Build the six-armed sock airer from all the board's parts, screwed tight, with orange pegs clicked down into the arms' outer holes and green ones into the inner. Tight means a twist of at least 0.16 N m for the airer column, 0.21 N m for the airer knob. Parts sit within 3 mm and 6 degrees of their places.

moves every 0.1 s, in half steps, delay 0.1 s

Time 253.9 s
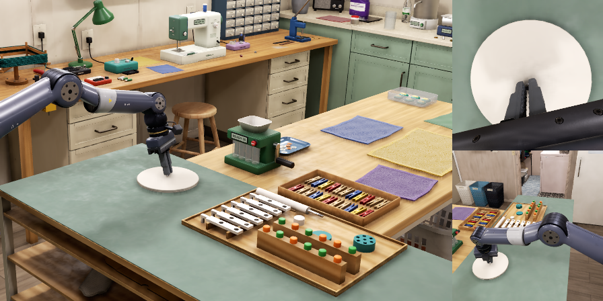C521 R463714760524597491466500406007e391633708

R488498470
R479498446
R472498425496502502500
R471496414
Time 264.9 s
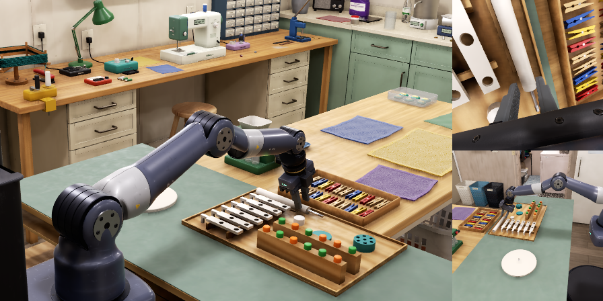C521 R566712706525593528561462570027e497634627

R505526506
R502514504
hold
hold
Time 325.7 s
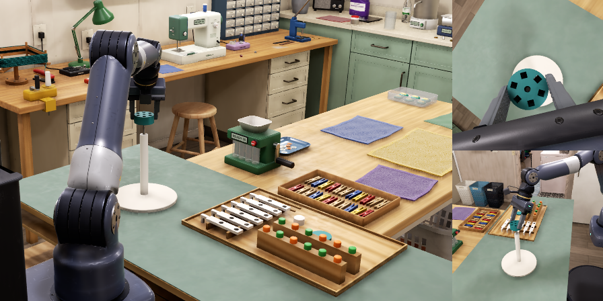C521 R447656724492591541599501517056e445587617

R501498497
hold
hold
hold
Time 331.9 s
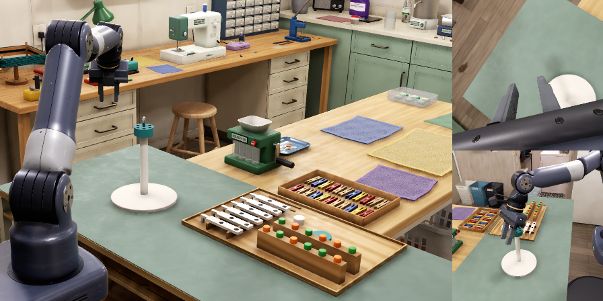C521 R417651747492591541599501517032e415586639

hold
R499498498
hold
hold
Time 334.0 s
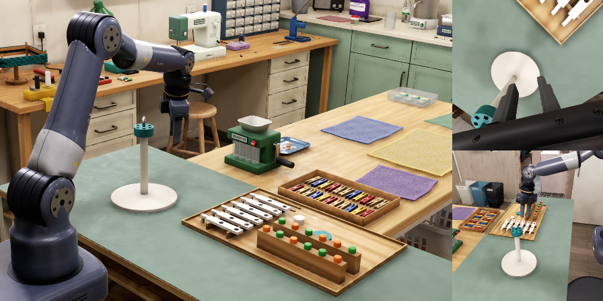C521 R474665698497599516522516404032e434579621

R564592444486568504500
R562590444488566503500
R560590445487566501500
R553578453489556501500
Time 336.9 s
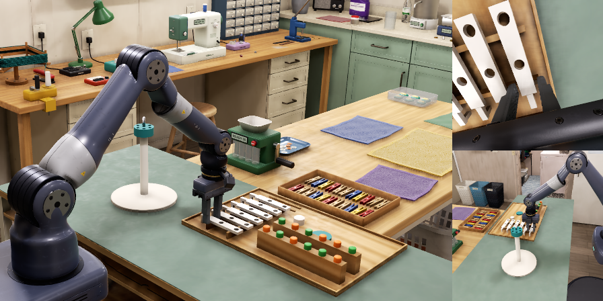C521 R500714677500600500434500425032e458598633

R499498498502500499468
hold
hold
hold
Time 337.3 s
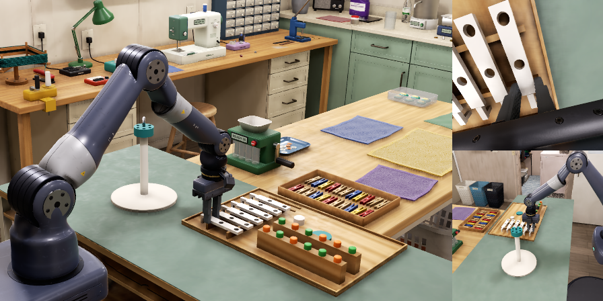C521 R500714677500600501434500425022e458598632

hold
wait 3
R499478498
R501454497500496500500
R506424495500472500500
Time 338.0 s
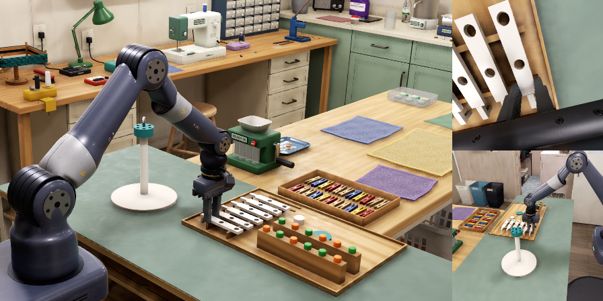C521 R500711677500600501435501424022e456595631

R514402491500444500500
R516390488500424500500
R517392485500414500500
R520392486499408498500
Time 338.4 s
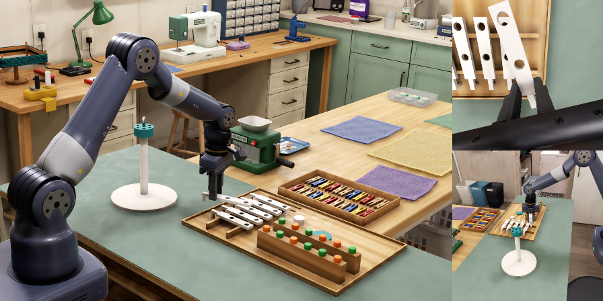C521 R502693676500600501466501406022e453589625

R522392485499406498500
R518396487500406500500
R514400491500406500500
R503412496500406500500
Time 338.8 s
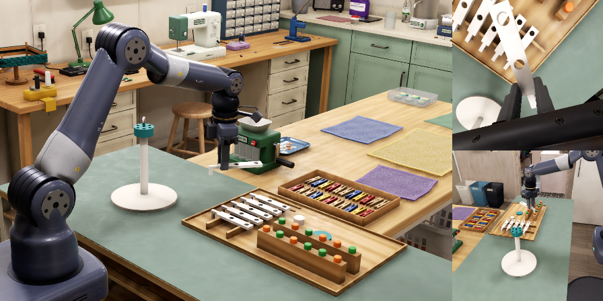C521 R507670673500600500534500406022e449583618

R494418501500404500500
R482432508500406500500
R472444515500406500500
R460458523500406500500
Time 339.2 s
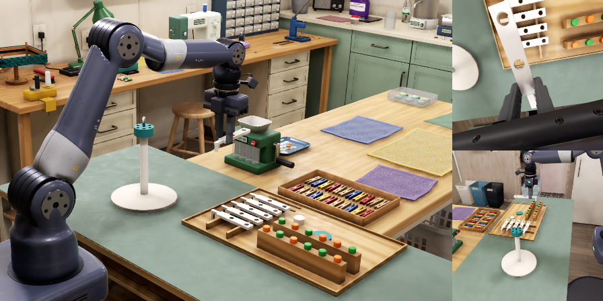C521 R506653673500600500587500450022e445580616

R450468530500408500500
R436478537500406500500
R425490542500406500500
R416502548500406500500
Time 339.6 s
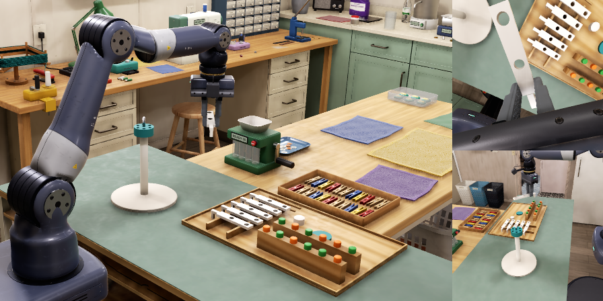C521 R495646680500600500598500518022e440578617

R412508552503408501500
R408510554503408501500
R407510552500408500500
R406512555500406500500
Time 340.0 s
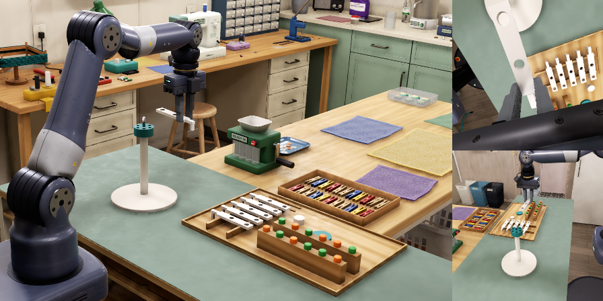C521 R476647692500600500564500577022e433577620

R408512554501408502500
R408510554501408502500
R409510551501410502500
R418512547501418502500
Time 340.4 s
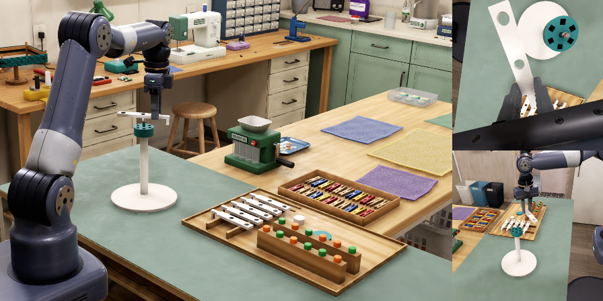C521 R456650704500600500498500600022e427579626

R429510542503428501500
R446510530502444499500
R461508520502460499500
R478512510501476502500
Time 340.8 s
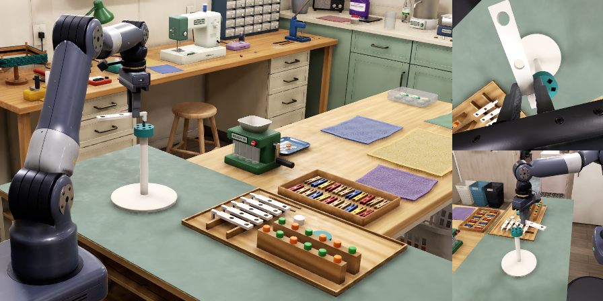C521 R440652714501600500447501585022e422582632

R489516505501488502500
R496512500500494500500
hold
hold
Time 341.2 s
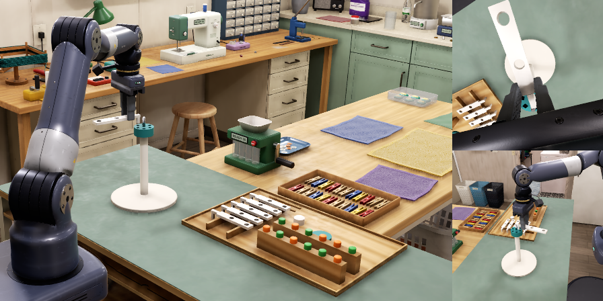C521 R437655716500600500437500578022e421583634

hold
hold
hold
R503496496
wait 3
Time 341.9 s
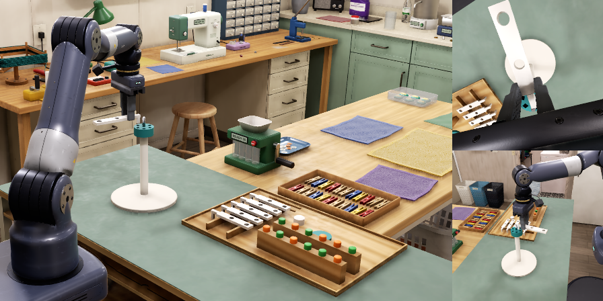C521 R437655716501600500437500578022e421583634

R502500495
R500502491
R502502490
R500502491
R501504493
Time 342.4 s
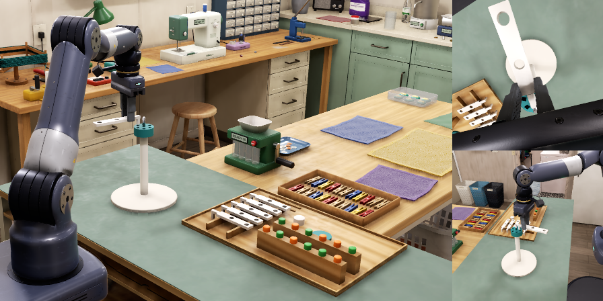C521 R437656715501600500437500578022e421582633

R501506493501500502500
R502508495
R500508496
R501510497
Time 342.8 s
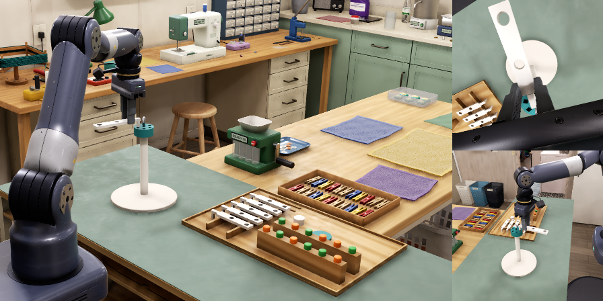C521 R437658714500600500437500578022e421582633

R501510497
R501510497
R500508496
R501508497
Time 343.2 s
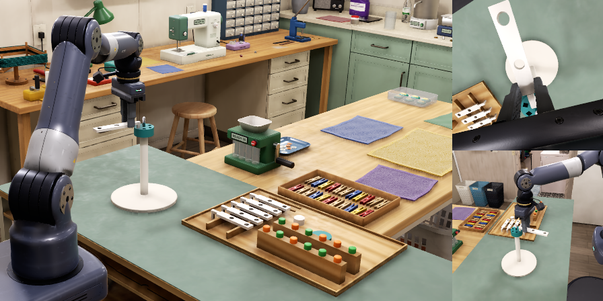C521 R437660714500600500437500578022e421582633

R501510497
R501510497
R500510496
R500508496
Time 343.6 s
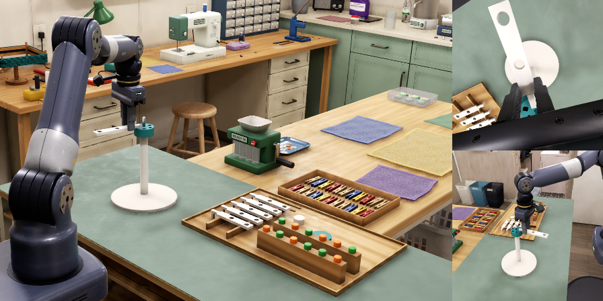C521 R437663714500600500437500578022e421583634

R501498497
hold
hold
hold
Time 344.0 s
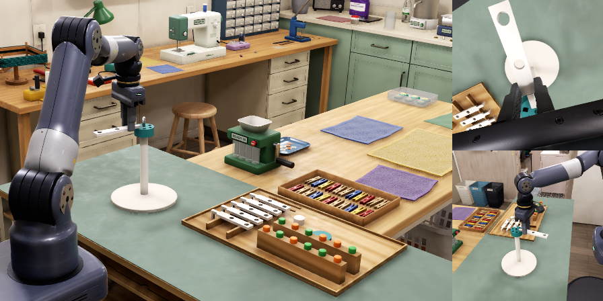C521 R437663714500600500437500578022e421583634

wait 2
R500498496500500500512
hold
R499498498
hold
R501498497
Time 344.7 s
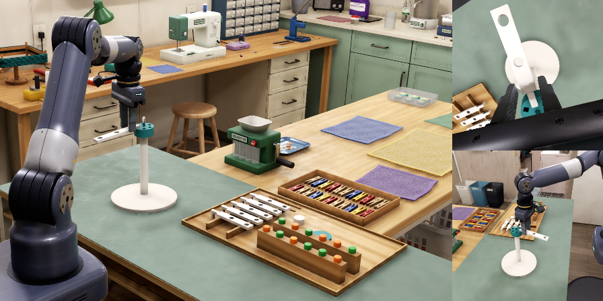C521 R437663714500600500437500578034e421583634

R500482496
R503464496502504499500
R525462486502524499500
R553474475500550500500
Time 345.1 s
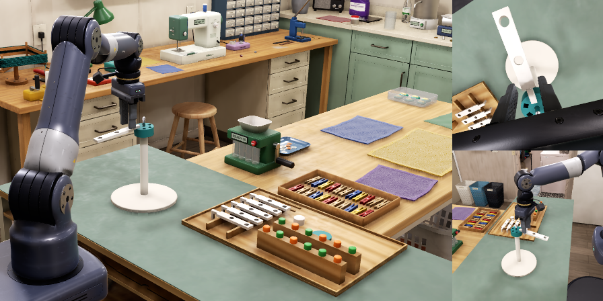C521 R437659714500600501438500578034e421582633

R575484467498574501500
R588490461500588500500
R595494458500594500500
R593496459500592500500
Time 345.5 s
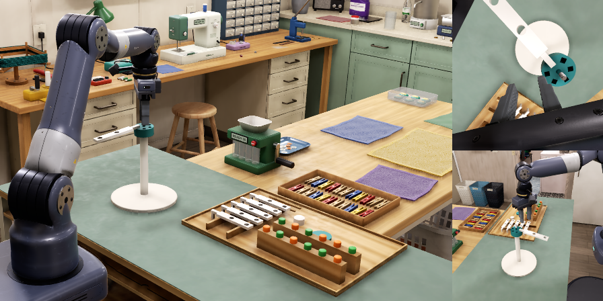C521 R455655707500600501493499600034e428580628

R594496460500594500500
R593496459500594500500
R597496457498596501500
R595496458498596501500
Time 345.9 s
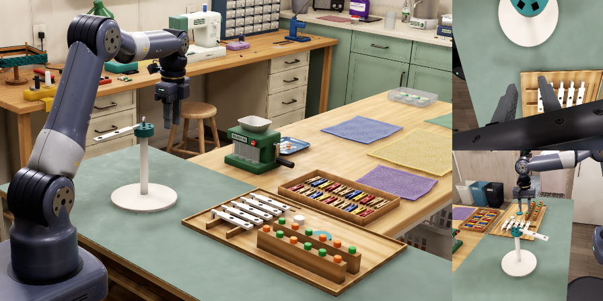C521 R472654699500600501552499586034e433580626

R593496459500596500500
R591496459499594498500
R586502462500592500500
R582508464500594500500
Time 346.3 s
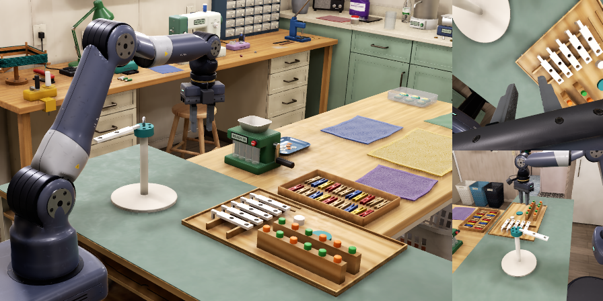C521 R493654691500600501595500531034e442583624

R571514467500596500500
R560522472500596500500
R547532478498594501500
R538540482498594501500
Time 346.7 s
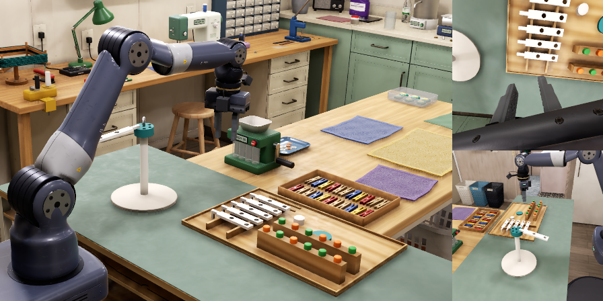C521 R509657684500600501592501460034e450587624

R524552489499594498500
R510562493499594498500
R496574500500594500500
R486584504500596500500
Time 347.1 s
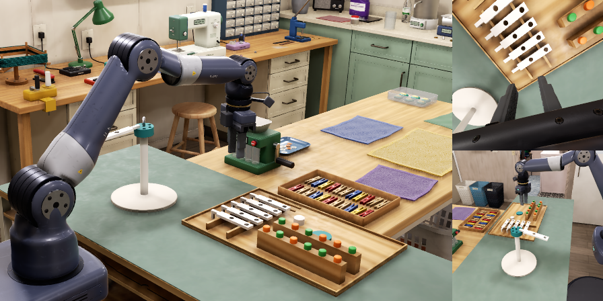C521 R515671681500600500536500407034e456591626

R477592507500596500500
R473590508500590500500
R475584507500582500500
R479568508502568499500
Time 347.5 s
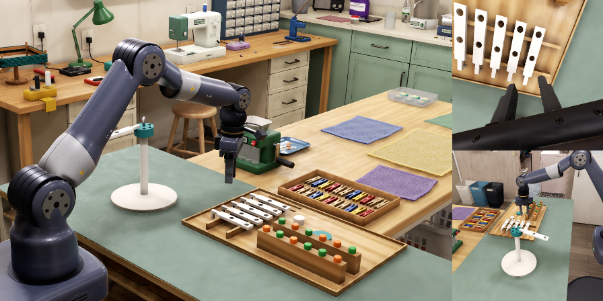C521 R511688683500600500475500403034e457594629

R482554504502552499500
R487542501500538500500
R493534499500524500500
R495528498500512500500
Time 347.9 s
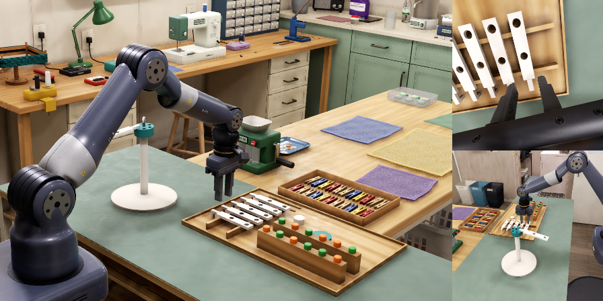C521 R507702685500600500437500423034e458599633

R497516499500504500500
R499506498
hold
hold
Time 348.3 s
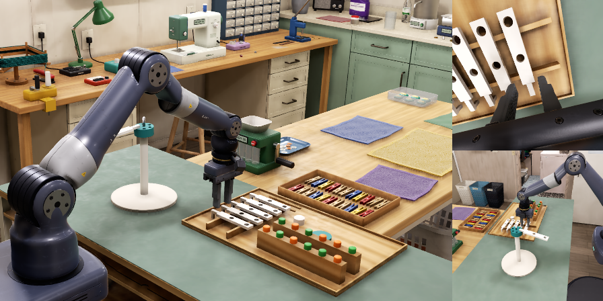C521 R507706685500600500434500425034e459600634

hold
hold
R497498499
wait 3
R499510498
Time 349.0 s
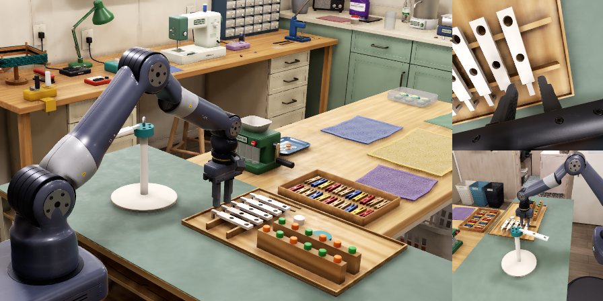C521 R506706685500600500434500425034e459600634

R502522499
R502530499
R502530499
R499526498
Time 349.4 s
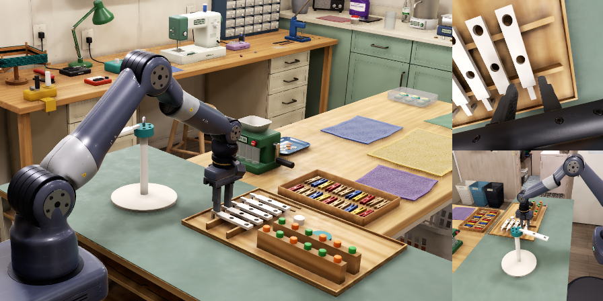C521 R507710685500600500434500425034e460602635

R499518498
hold
hold
R499498498502500499466
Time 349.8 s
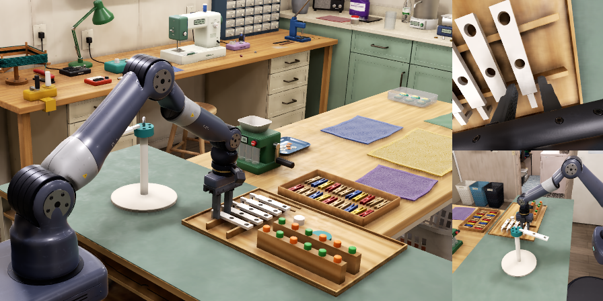C521 R507714685500600500434500425034e461604636

hold
R501498497500500500500
hold
hold
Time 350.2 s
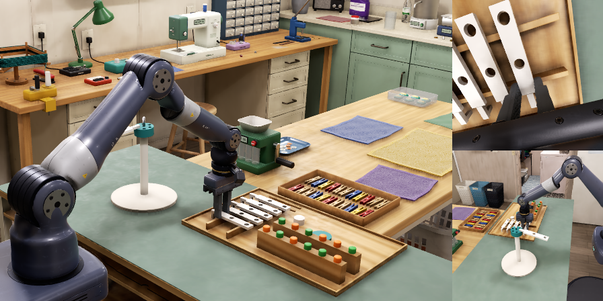C521 R507714685500600500434501425022e461604636

hold
R499480498
R497456499500496500500
R496422500500478500500
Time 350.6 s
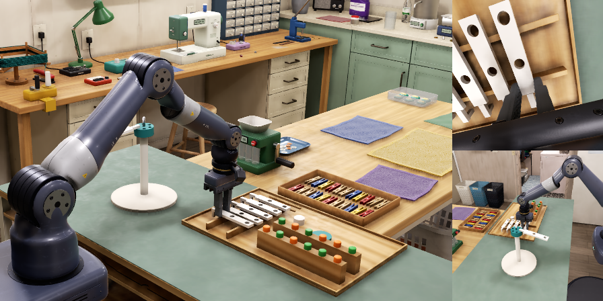C521 R507710685500600500435500424022e460602635

R492396502500458500500
R489378505500438500500
R487376506500426500500
R487372506500420500500
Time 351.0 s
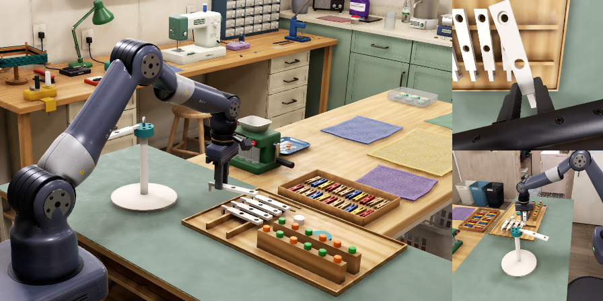C521 R505685686501600501473501404022e453592629

R486374504500418500500
R484372508500416500500
R480376509500414500500
R469386514500412500500
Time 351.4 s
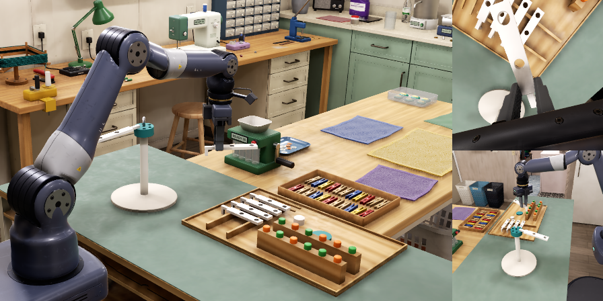C521 R502661688501600501526500403022e448586626

R456396523500410500500
R440412532500406500500
R430432539500408500500
R414452547500408500500
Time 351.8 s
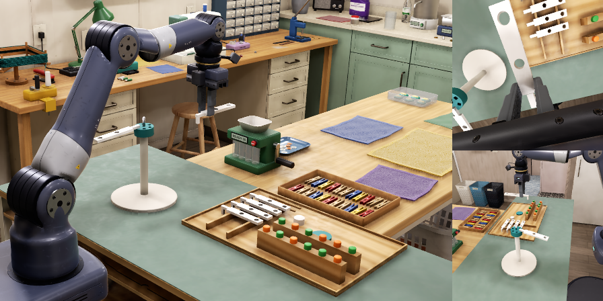C521 R489639695500600501586500449022e441583626

R402468555500410500500
R393482559500412500500
R393494559500416500500
R390502562501416502500
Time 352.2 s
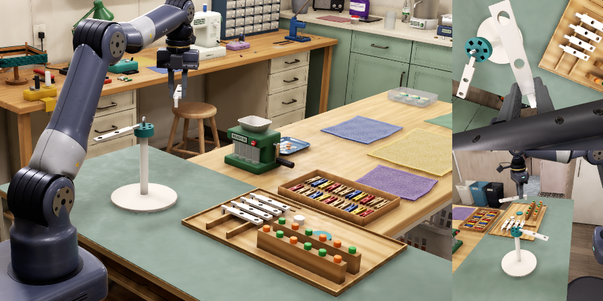C521 R470634706501600500600499505022e434583630

R392508562501416502500
R393520559500414500500
R401532553500416500500
R421550544501422502500
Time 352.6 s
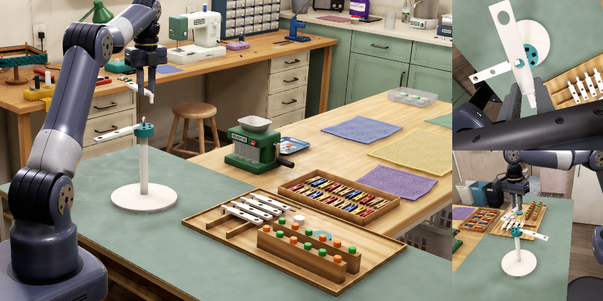C521 R444639722501600499572500570022e424588640

R446562530503432501500
R467558515503450501500
R481546507501468502500
R490536502500482500500
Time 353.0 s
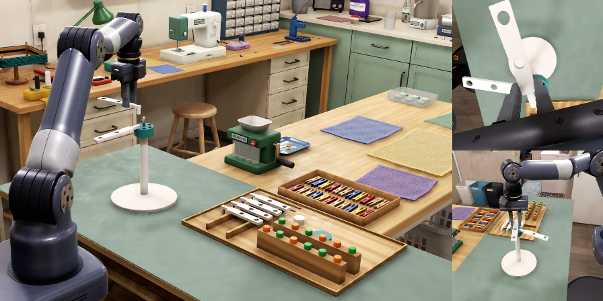C521 R435651727500600500540500592022e421591644

R496528500500490500500
R499514498
hold
hold
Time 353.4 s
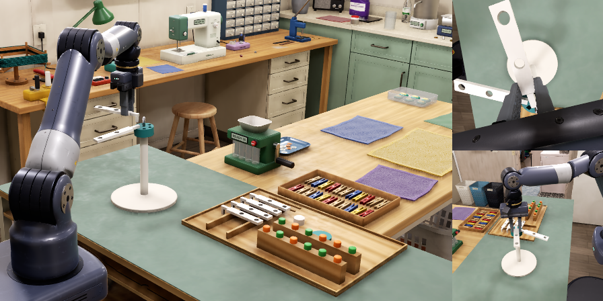C521 R435655727500600500535500593022e421591644

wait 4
R502498495
hold
hold
hold
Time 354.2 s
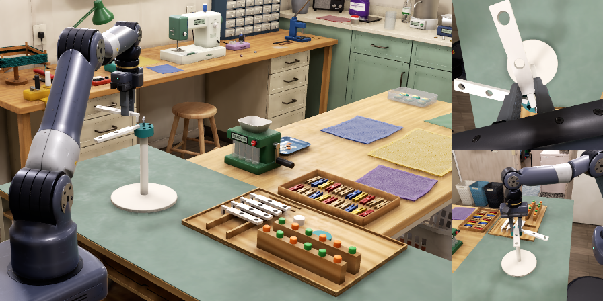C521 R435655727500600500536500593022e421591644

hold
R500500496502498499500
R500504496504496498500
R500506496504494498500
R500506496501494497500
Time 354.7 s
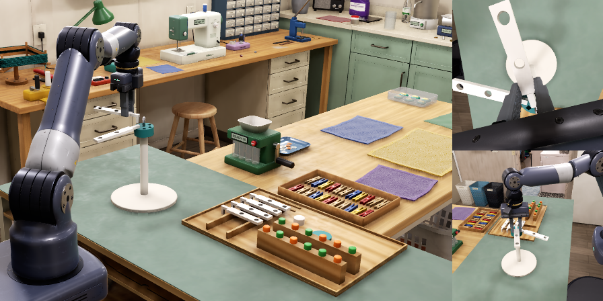C521 R435656727501600501533498594022e421590643

R500508496
R500510496
R500510496
R501508497
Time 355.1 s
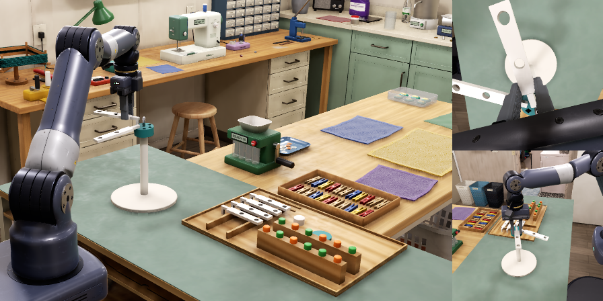C521 R435658727502600501532498595022e420590643

R501508497
R501510497
R501510497
R501510497
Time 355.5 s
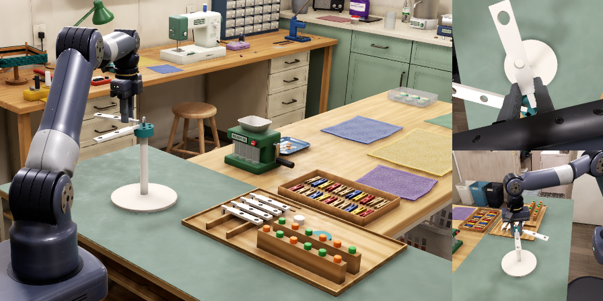C521 R435661727502600501532498595022e420590644

R500510496
R500508496
R501504497
hold
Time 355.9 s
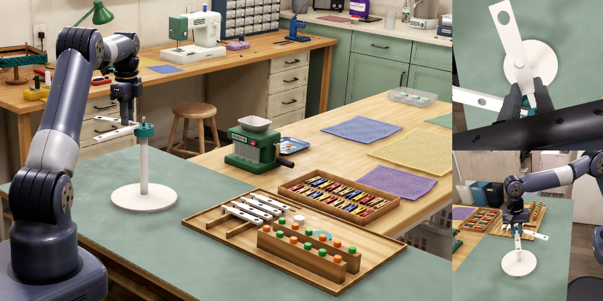C521 R435663727502600501532498595022e420591644

R501498497
hold
hold
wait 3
R500498496500500500512
